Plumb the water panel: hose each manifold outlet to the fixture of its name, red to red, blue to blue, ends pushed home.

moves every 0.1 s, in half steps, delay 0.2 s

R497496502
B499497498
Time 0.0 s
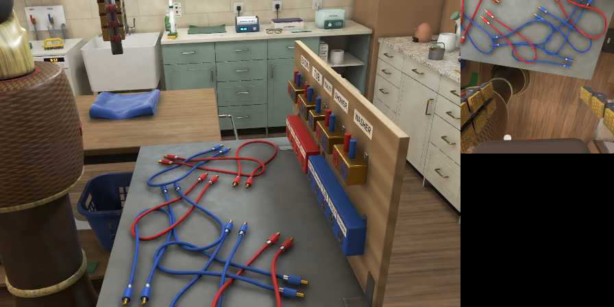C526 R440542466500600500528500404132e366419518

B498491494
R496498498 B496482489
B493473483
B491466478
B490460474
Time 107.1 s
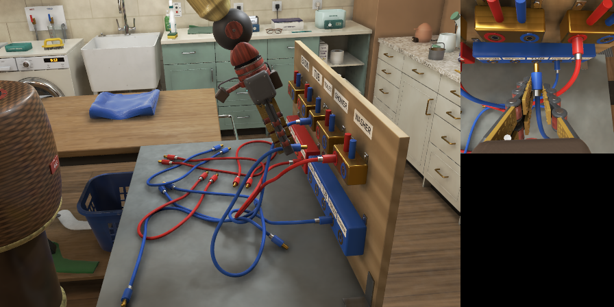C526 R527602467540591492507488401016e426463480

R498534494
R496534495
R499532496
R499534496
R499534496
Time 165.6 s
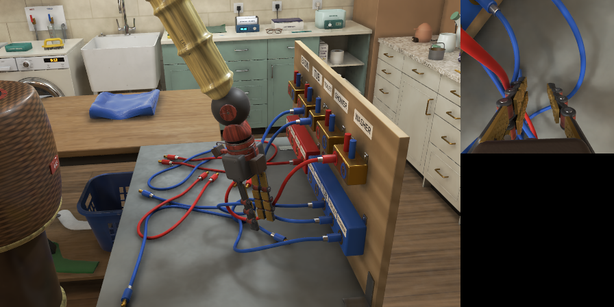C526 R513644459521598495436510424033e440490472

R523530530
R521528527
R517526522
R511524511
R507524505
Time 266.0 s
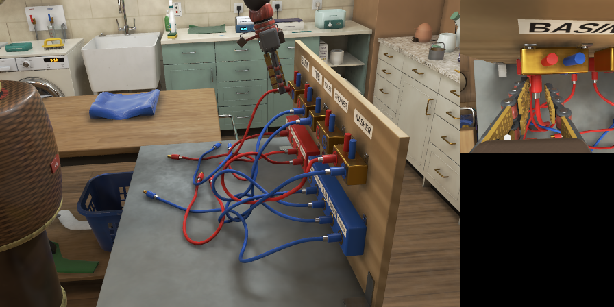C526 R535599573525596489507487401031e432486536

hold
hold
hold
R496486498
R492474499503500500500
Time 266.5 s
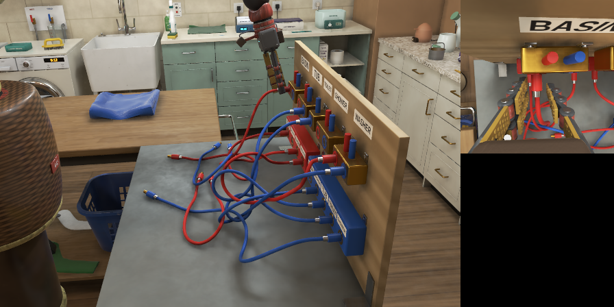C526 R535599573525596489507487401031e432486536

R484458502503498500500
R475452507504496502500
R460450516506490501500
R444456523506482501500
R426472532504474502500
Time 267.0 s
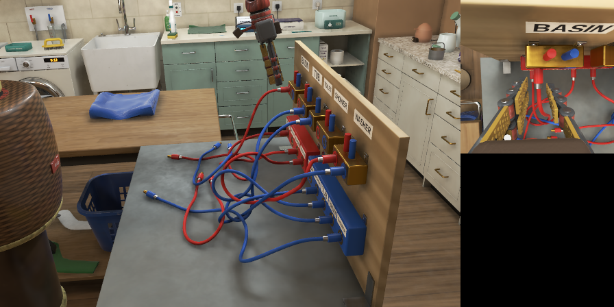C526 R530590575525597493511490401031e427476534

R416490538505468503500
R406510546504462505500
R405522547504460505500
R405534547504462505500
R409544543504464505500
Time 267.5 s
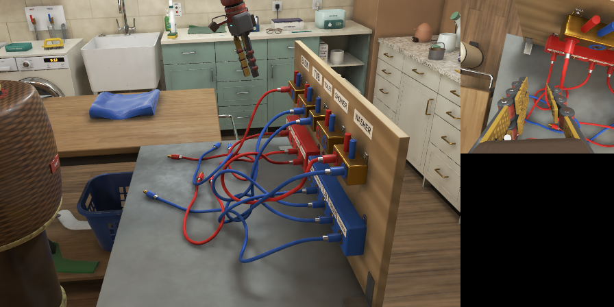C526 R508589586524597504540494409031e417463536

R414554539504466505500
R420564534504468505500
R431570531502472506500
R438574528501474504500
R449566522502478503500
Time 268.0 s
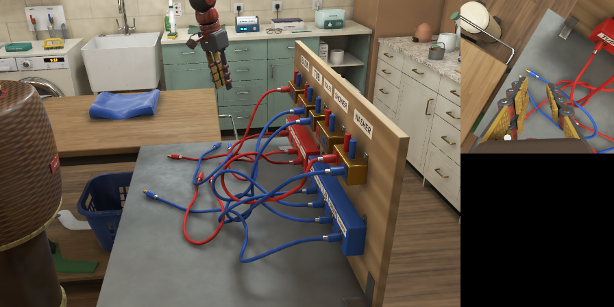C526 R487605597518598512565498424031e412465542

R458554515502484503500
R472536509501490502500
R479522506503494500500
R488508501
R495500497500498500500
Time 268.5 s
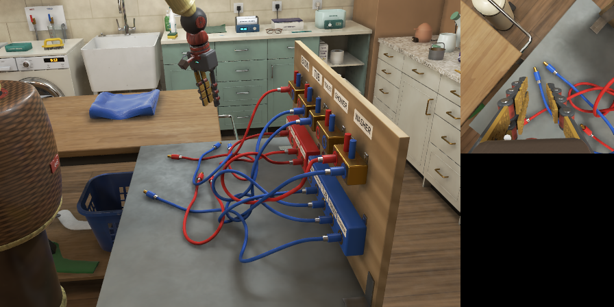C526 R478618602514598515575500434031e413471547

hold
hold
R499516496500496500500
R499536493500490500500
R497566487500484500500
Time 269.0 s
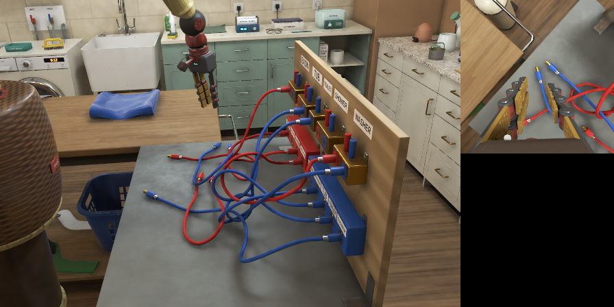C526 R478620602514598516576500435031e413473547

R500584487502480499500
R499598486502478499500
R499596488502478499500
R501588494502484499500
R503578500500490500500
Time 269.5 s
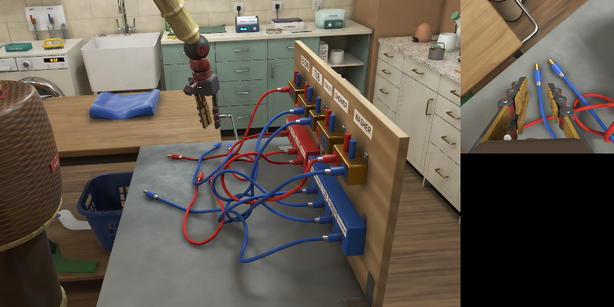C526 R478643600511598518586500449031e420489549

R502558503
R501540504
R501522504
R498512501502500499500
hold
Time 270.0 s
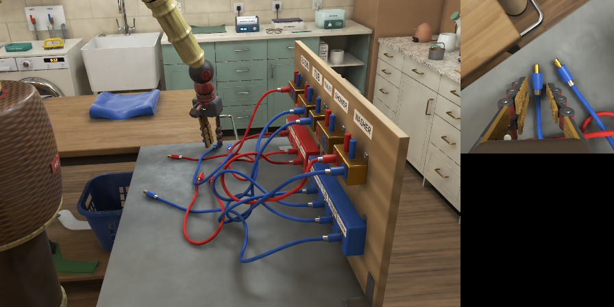C526 R479658601509598518588500453031e423503551

R498498497
hold
hold
R496496495
R495496494500500500469
R495496494
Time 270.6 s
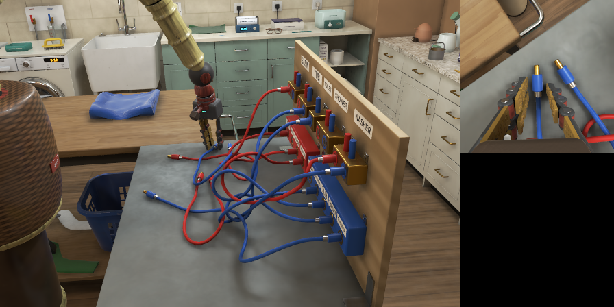C526 R479659601510598518588500453031e424504551

hold
hold
hold
hold
R498496497
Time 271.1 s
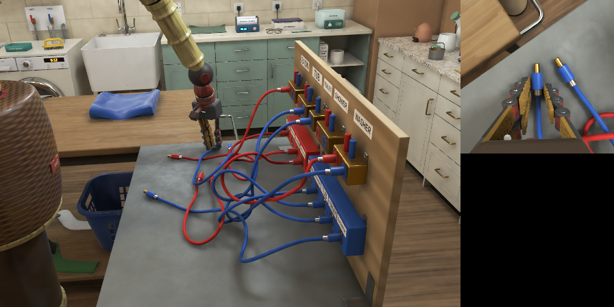C526 R479659600510598518588500453017e424504551

hold
hold
hold
hold
hold
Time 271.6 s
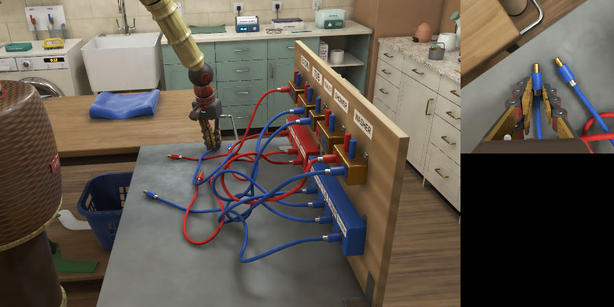C526 R479659600510598518588500453016e424504551

R498488497
R496478495
R497466492502502499500
R494454489500504500500
R492438483498506501500
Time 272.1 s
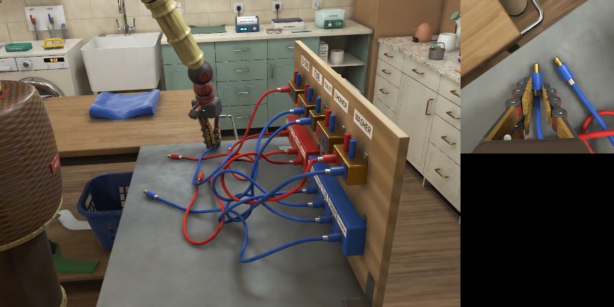C526 R479656600510598518588500453016e423500550

R493422475498510501500
R490412462497516502500
R489404453495520504500
R488400443495524504500
R490402432494528505500
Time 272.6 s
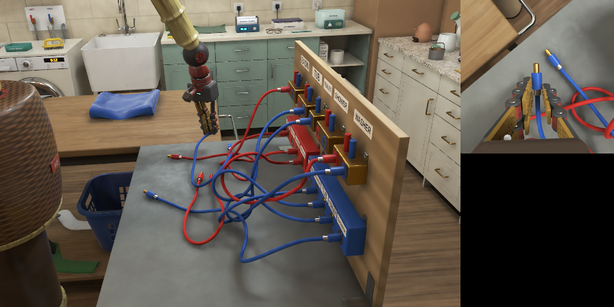C526 R477636592511598516582500443016e419482545

R491410418494532505500
R496416407494534505500
R500424396495536507500
R504432388495538507500
R508442380497540505500
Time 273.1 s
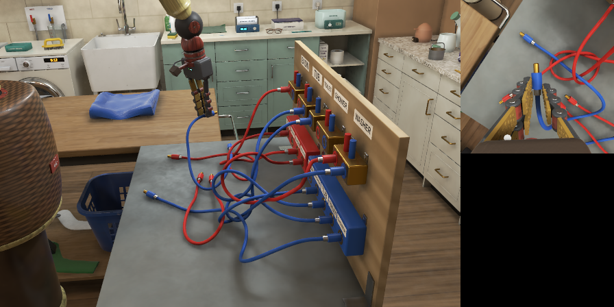C526 R475614571511599509563500422016e413461532

R511452375497538505500
R517460372498536504500
R521466372500534503500
R529470371503530500500
R531476371504526499500
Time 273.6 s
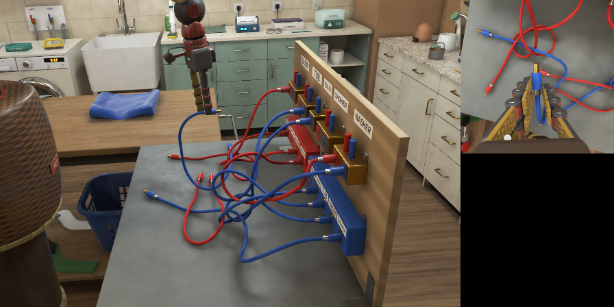C526 R479602539509599505534502406016e412450513

R535482373504524499500
R539488375503520498500
R546492383505516496500
R550494392508512494500
R555498401509510495500
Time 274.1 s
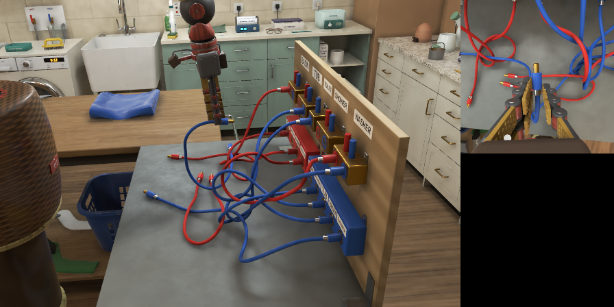C526 R489599507512599509515507401016e414449495

R559502410511506494500
R563508428511504494500
R565512444512502493500
R559514459511502494500
R552512469511500494500
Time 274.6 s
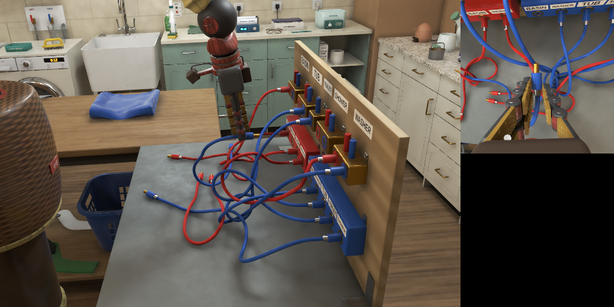C526 R506601486517597518510516402016e422456480

R542510480508502494500
R533510490506502495500
R519508495
R512502499502500496500
R506500501
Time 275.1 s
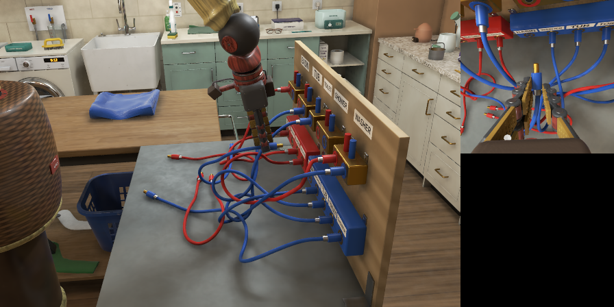C526 R517605481520595524510523403016e428465475

hold
hold
hold
hold
hold
R497496502
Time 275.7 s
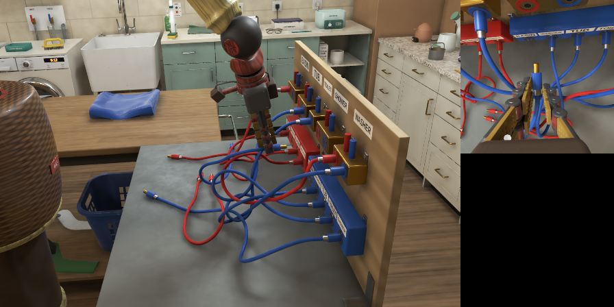C526 R518605481521595525510523403016e428465474

hold
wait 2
R501504502503500500500
R507512505504500502500
R515524509507500502500
R521534514508502501500
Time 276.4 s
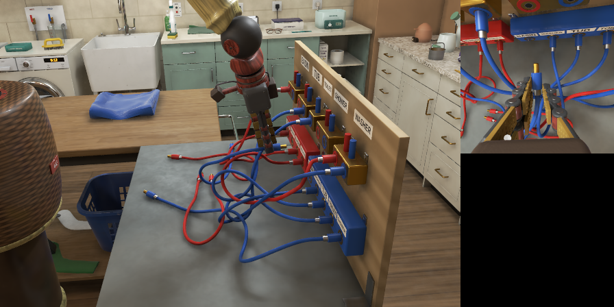C526 R518606482521594526510524404016e429467474

R525548519508502501500
R527556525508502501500
R523558530508502501500
R520558532508502501500
R515554532507502499500
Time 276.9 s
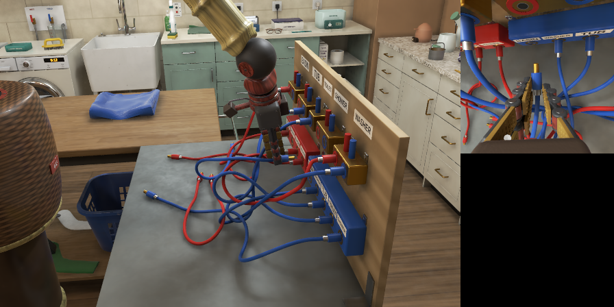C526 R525618486518593532508531405016e437482474

R509550528504500499500
R506540523
R502532519502502499500
R500520513
R498512507
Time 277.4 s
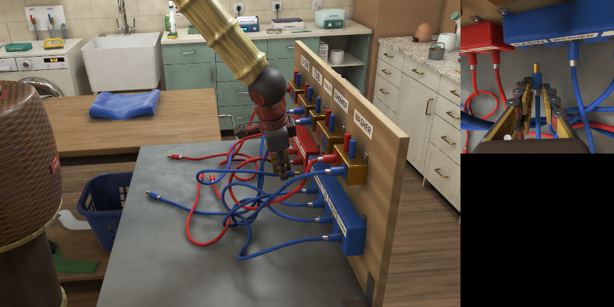C526 R529632494518592536508535407016e442494477

R498504504500500500500
hold
hold
hold
R510494497
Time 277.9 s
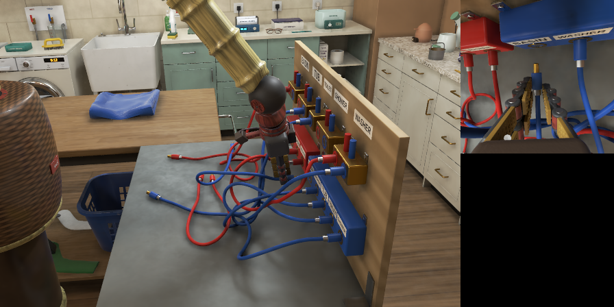C526 R529635495518591536507536407016e443495477

R522492496
R526490495500502500500
R525492496
R520496500
R512502503
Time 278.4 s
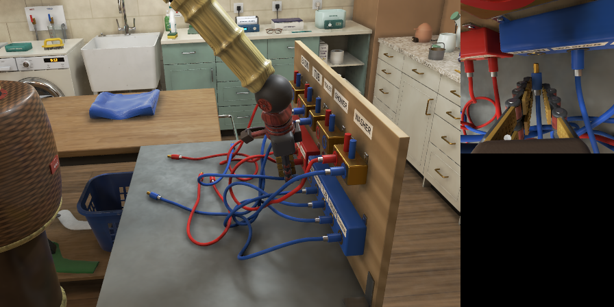C526 R534634494518591536506536407016e444498477

R507506505
R507504505
R508502504
R511498501
R508498501
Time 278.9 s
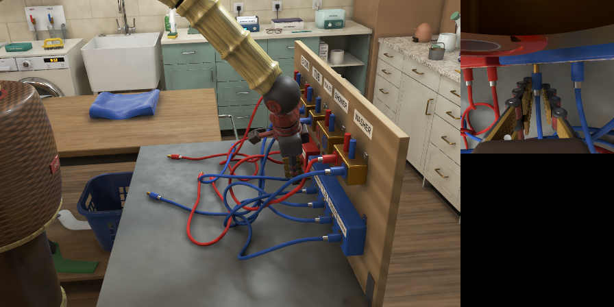C526 R537635495518591536506536407016e446502477

hold
R507496499
hold
hold
hold
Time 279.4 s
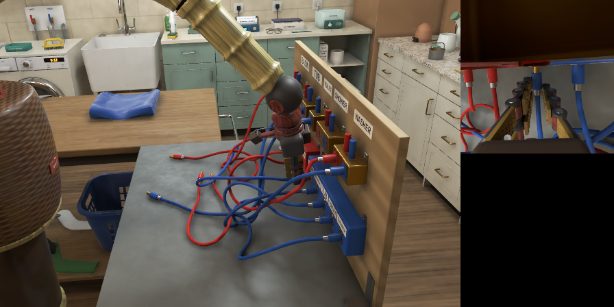C526 R537635495517591537506536407016e446503477

R511496501495502497500
R520496502488502494500
R528494503484502492500
R531494504485502491500
R534496501500502490500
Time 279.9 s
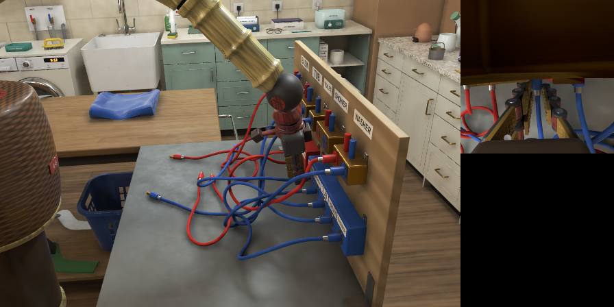C526 R539635495517594530506530405016e446503480

R537498499517502492500
R536498497531502494500
R535498496535504493500
R533498497525504493500
R531496501507506492500
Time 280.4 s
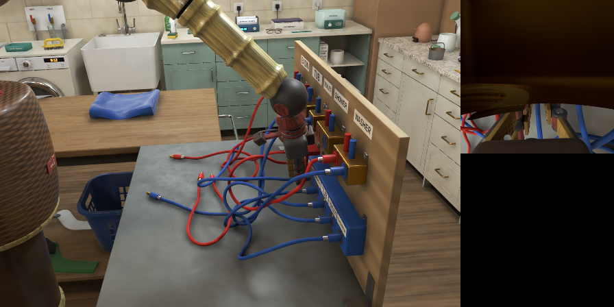C526 R539636495516587546508545411016e447511474

R531496507483508491500
R532496508466506489500
R532496508467504487500
R529496505481504489500
R528498501509504493500
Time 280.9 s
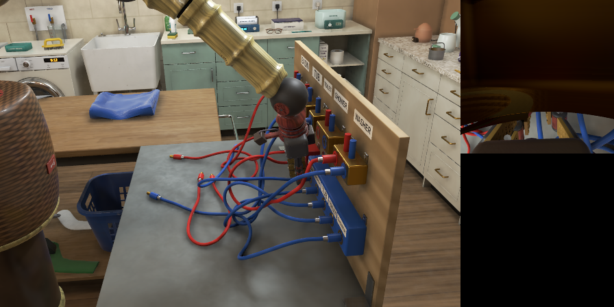C526 R540635495517592534507533406016e447506479

R529498498529502495500
R525498496529502495500
R519498498515506496500
R511498501503506498500
R504498502499506498500
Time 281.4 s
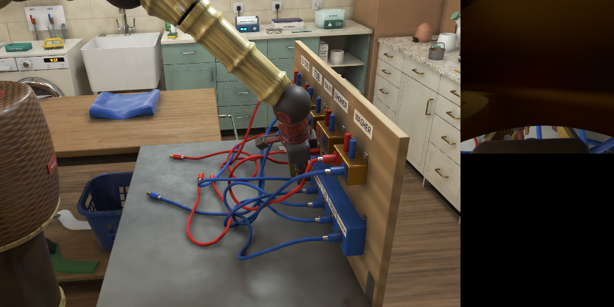C526 R540636495516586548508548412016e447512473

hold
R503498500500504500500
R503498500
hold
R503498500498504497500
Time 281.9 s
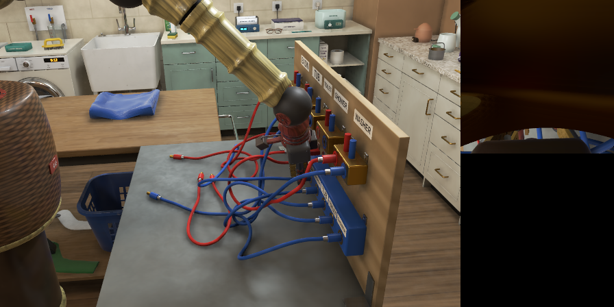C526 R540635495516586548506548412016e447510473

R508498501492504496500
R515496503482502494500
R519496505473502491500
R525496506471504489500
R528496503488502491500
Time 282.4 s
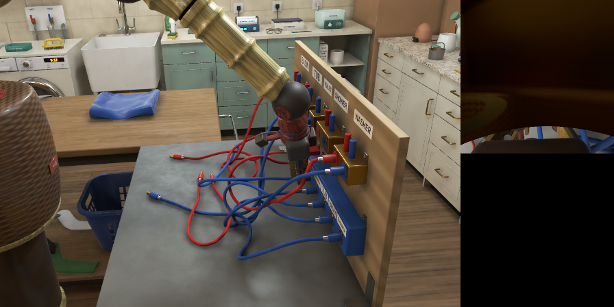C526 R540635495517591538507537407016e447506477

R528498501509502493500
R528500496526502495500
R526498495532504495500
R520498497525504496500
R514498499510506497500
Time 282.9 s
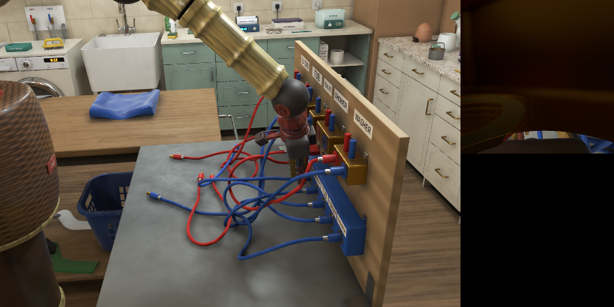C526 R541635495517587547508546412016e447512473

R507498502502506499500
R500498503500506500500
hold
hold
R500498500499504498515
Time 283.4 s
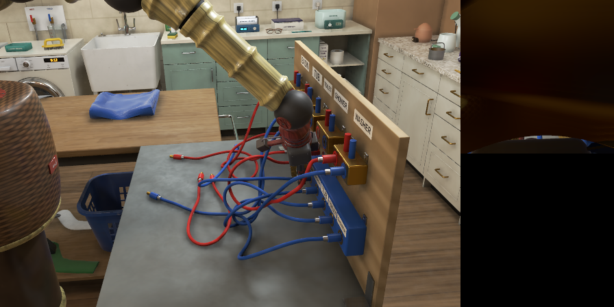C526 R541635495516585551506551414016e447512472

hold
hold
hold
hold
hold
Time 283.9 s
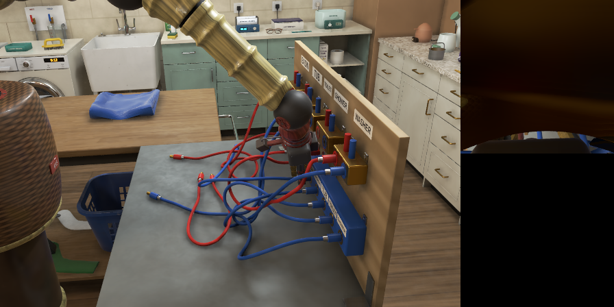C526 R541636494517585550506550414022e447511472

R493494501500500500500
hold
hold
hold
R498496501
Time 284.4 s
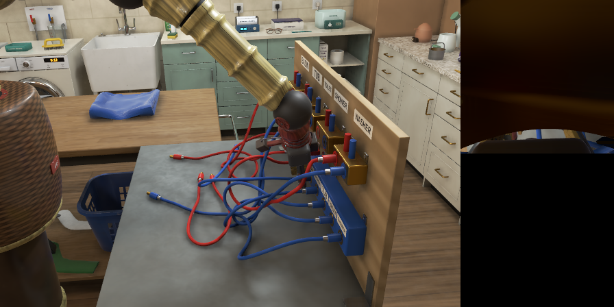C526 R541636494517585550505550414031e447510472

hold
hold
R495486497
R494476489497500500500
R494458477
R493444468496502501500
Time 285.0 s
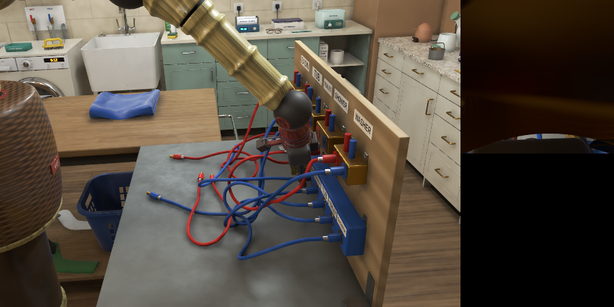C526 R541635494517585550505550414031e446508471

R494428459493502501500
R493418455490502500500
R490416452491500502500
R490414452491500502500
R491416453491500502500
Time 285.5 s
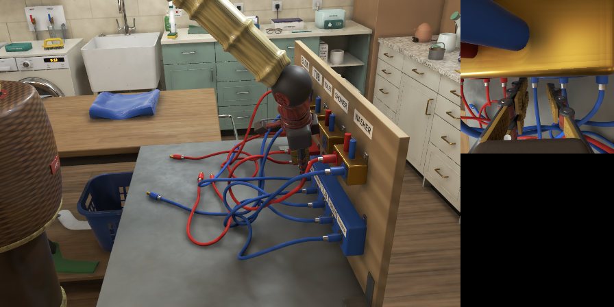C526 R540618484518588545504545411031e442493468

R491416453491500502500
R488420461491498502500
R480426475490492500500
R469438499489482499500
R455452527489472499500
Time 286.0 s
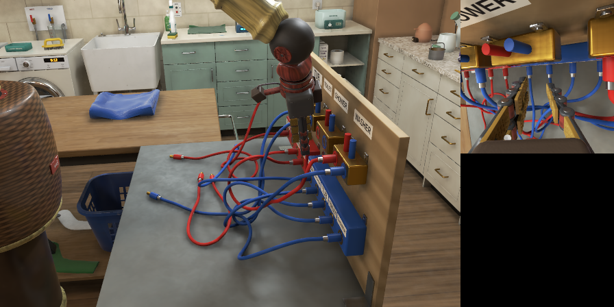C526 R537598472517591538504538408031e436478466

R440466557489460499500
R431478577488450497500
R425486586489446496500
R425490589489444496500
R425498589489444493500
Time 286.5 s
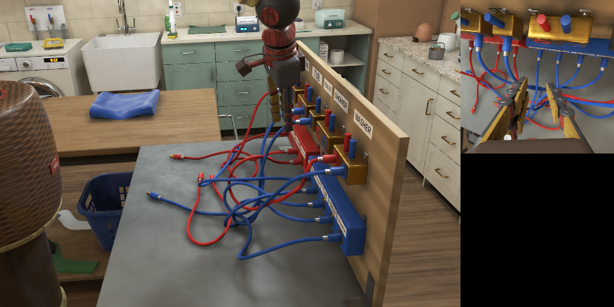C526 R524589483508594532535528411031e429464475

R427508588489446493500
R427522585492448493500
R430534583494448492500
R432542579495450491500
R432546576495450491500
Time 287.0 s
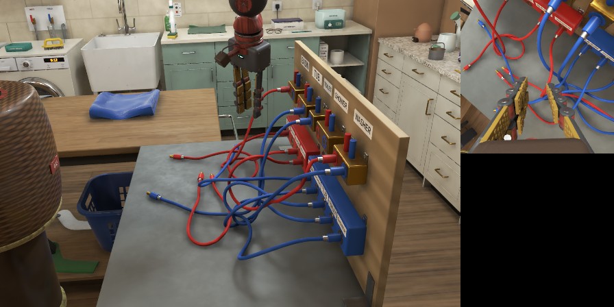C526 R505591506501597526575516436031e422457489

R434548572497452490500
R437554569497454490500
R442556566500458490500
R446558560501462492500
R452554553501466492500
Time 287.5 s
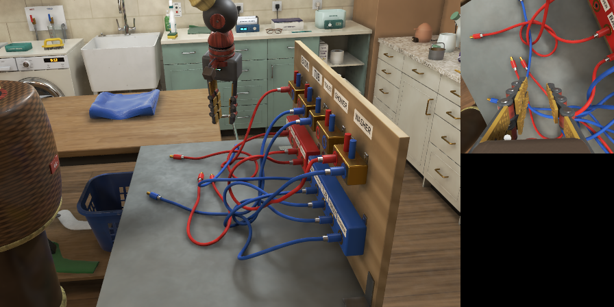C526 R489605526499598521596506474031e420459501

R459548542501470494500
R469532529502480496500
R479518519502488496500
R489506509
R496500501502498499500
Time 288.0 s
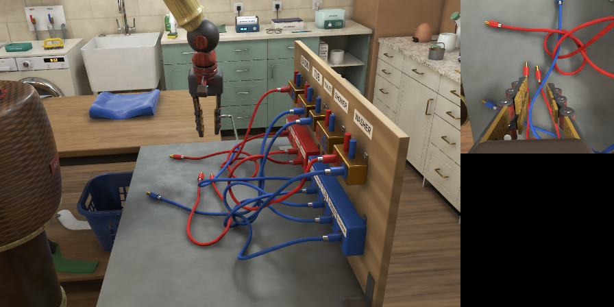C526 R479618538499598521600501499031e420464509

hold
hold
hold
hold
R498496497
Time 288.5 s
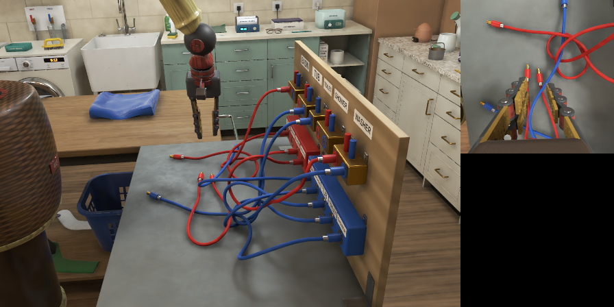C526 R478619539500598522600500501031e420464509

hold
hold
R498496497
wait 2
R493514498498502501500
R486536498498504504500
R479566499499506506500
R476584498499508506500
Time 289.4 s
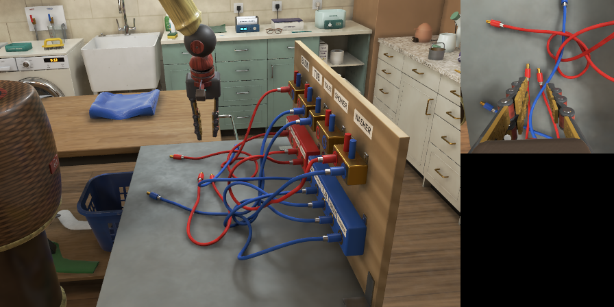C526 R477623539499598521600501500031e421467509

R472596499499508508500
R473594501498508507500
R478588504498506504500
R485576507501504502500
R491558507
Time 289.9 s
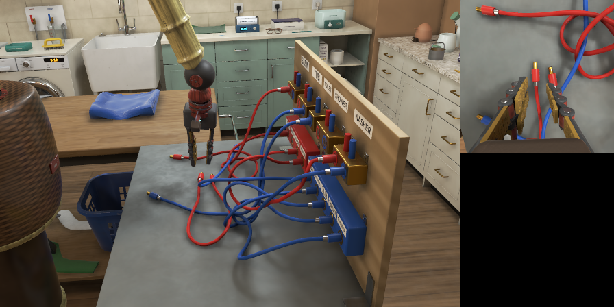C526 R471647540493598519599508493031e429485513

R494542505
R495524504
R498512501
R497504500
hold
